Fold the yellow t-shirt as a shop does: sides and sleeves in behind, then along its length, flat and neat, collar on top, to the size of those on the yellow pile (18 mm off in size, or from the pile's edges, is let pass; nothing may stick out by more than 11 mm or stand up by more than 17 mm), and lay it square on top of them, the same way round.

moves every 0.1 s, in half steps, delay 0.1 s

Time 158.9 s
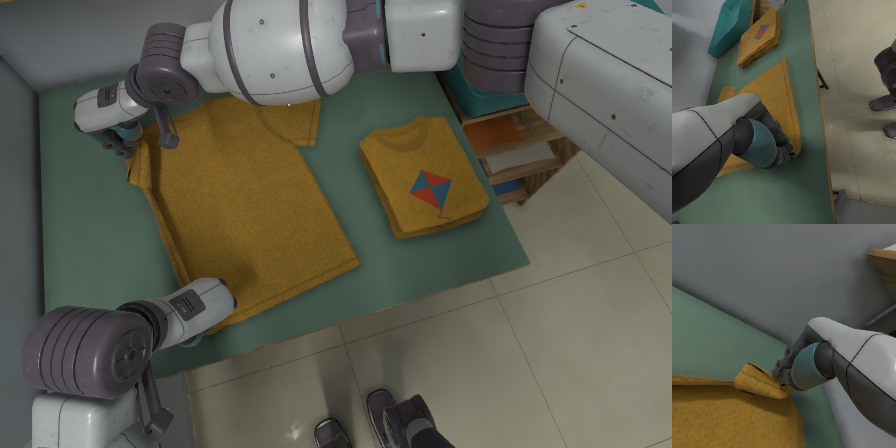C568 R405655356478597509402479497000t518554653i534554652m506566655e550577343 L445662275469595497433476430000t517450653i530439654m506441654e437641156

R528502514497496506500 L504500503499500503500
R529504516497496506500 L505500502499502503500
R529504516496498505500 L508500502498502505500
R532506517497498506500 L508502502498504508500
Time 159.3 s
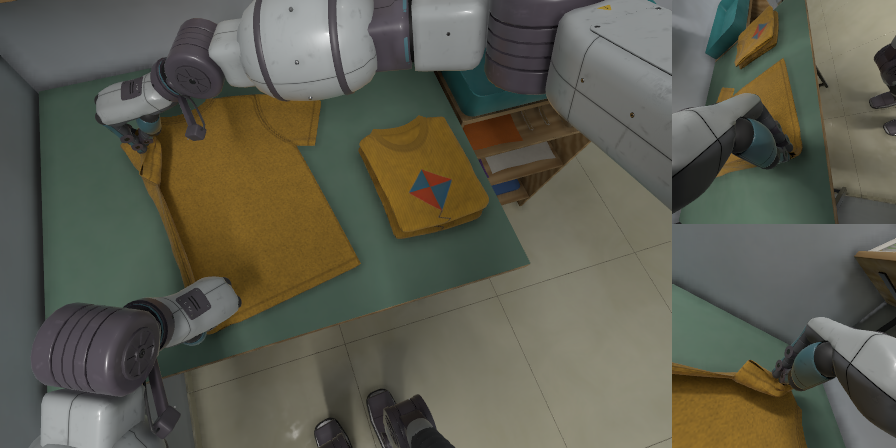C568 R411656359474596506403474495000t518554653i534554652m506566655e558579344 L446662276466594497433474431000t517450653i530439654m506441654e437641158

R531506515497496506500 L509502504498506510500e504504512
R531510515497496506500 L512502505499506512500e505506513
R528506514497496506500 L515502508499504512500e502506517
R531512515496498505500 L517506507497506511500e499504519
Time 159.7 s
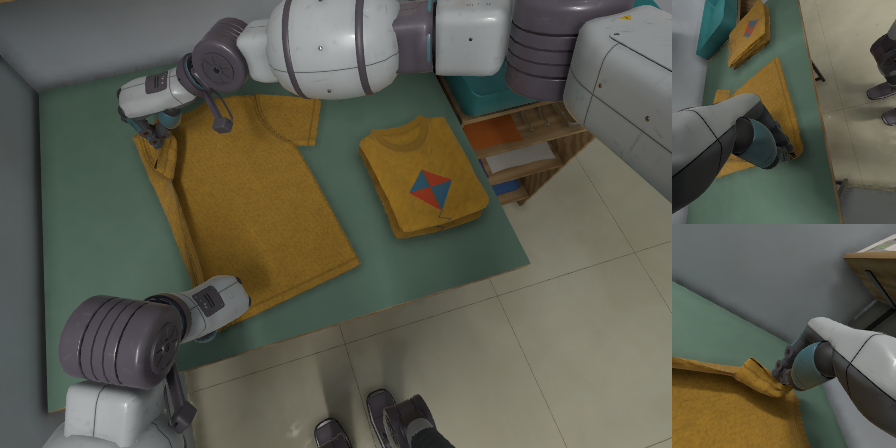C568 R418658362469595503405469493000t518554653i534554652m506566655e565583343 L448663277459591497433467434000t517449653i530439654m506440654e437642160

R529510516497498506500 L518504508497506511500
R529510516497496506500 L518504508498506513500
R530516514497496506500 L520508508497506511500
R528510514497498506500 L520506508498506510500
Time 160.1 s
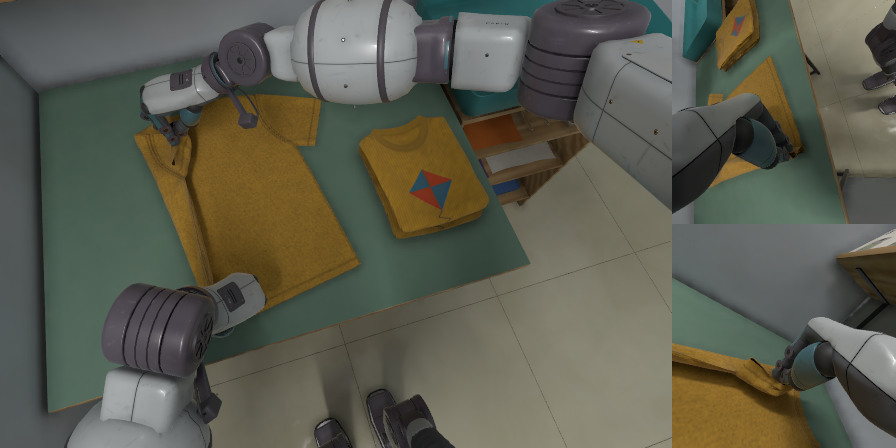C568 R423660365465594501406466492000t518554653i534554652m506566655e570587341 L452664278451587497433461437000t517449653i530439654m506440654e437643164

R528510514496498505500e523522488 L518506508498506510500
R528512514496496505500e520522487 L518506508497504511500
R525512514498496505500 L516506509497504511500
R525512514498496505500 L515508508497506511500
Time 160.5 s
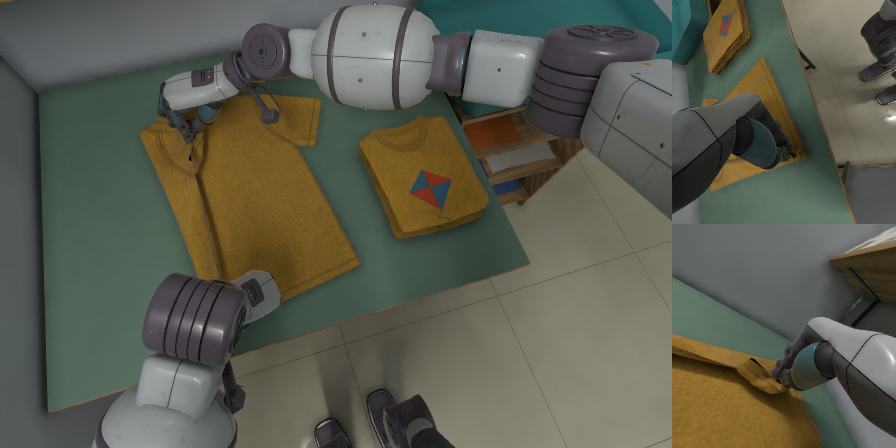C568 R430662368461592498408461491000t518554653i534554652m506566655e576595337 L456665280444583498434453441000t517449653i530439654m506440654e438644169

R525510514496496505500 L514508506498506508500
R524510512496496505500 L516508505498504508500
R522512511497496504500 L516510505498504508500
R522512511497498504500 L514510506498504508500
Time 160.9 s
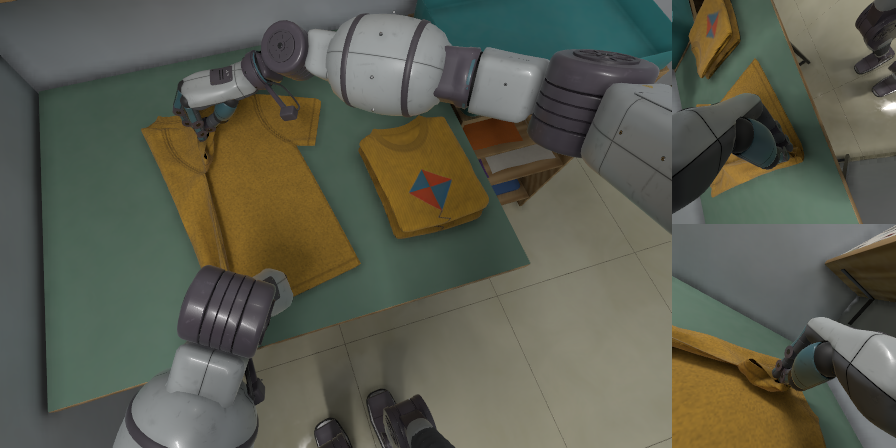C568 R435664371458591494410458489000t518554653i534554652m506566655e579600333 L459667282438579498435448444000t517449653i530439654m506440654e439645173

R520512512497498504500 L513510507498504508500
R522512511497496504500 L513510507498504508500
R519512510497496504500 L514510506498504508500
R516510509497498504500 L512510505497504506500
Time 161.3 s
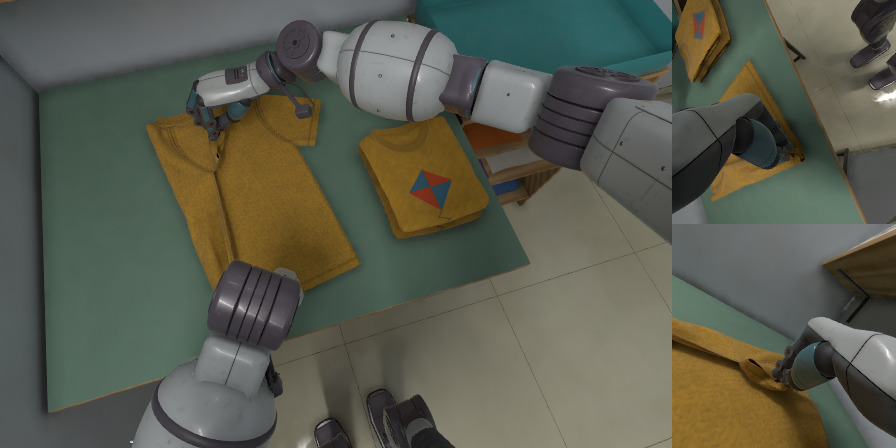C568 R440667373456589492412455488000t518554653i534554652m506566655e581604331 L462669283433574499437443447000t517449653i530439654m506440654e440646176

R515510508496498502500 L510508506498504505500
R516510509498498501500 L510508506498504505500
R513508507499498503500e504502498 L511508503498504505500
R512508505499498503500 L508506502498502505500
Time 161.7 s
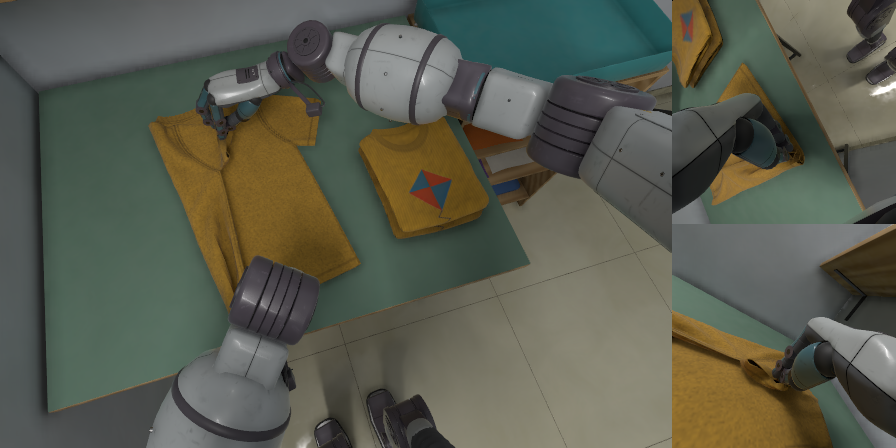C568 R443668374454588490413453487000t518554653i534554652m506566655e581605330 L463670284430572499438440450000t517449653i530439654m506440654e441646178

R507504505 L505504502
hold
hold
hold
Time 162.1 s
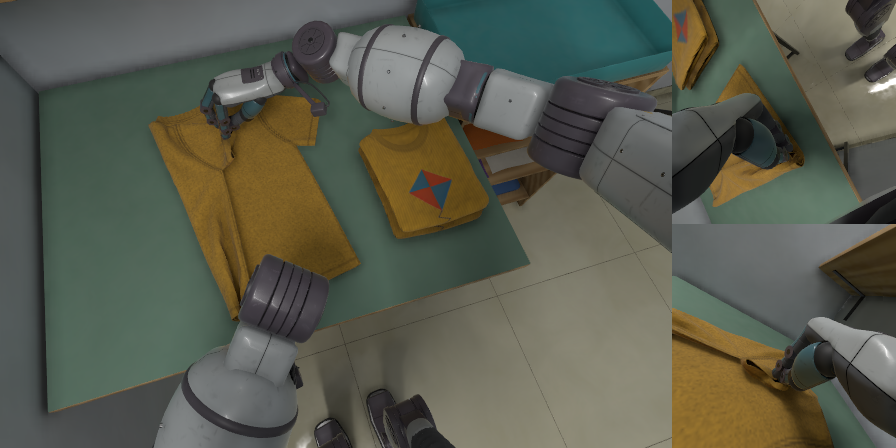C568 R444669375454588489413452487000t518554653i534554652m506566655e581605329 L464671284429571499439438450000t517449653i530439654m506440654e441647179

hold
R496494493 L497496499501500497500
R491490487501502497500 L495492498500498496500
R484486483502504495500 L494488497502498495500
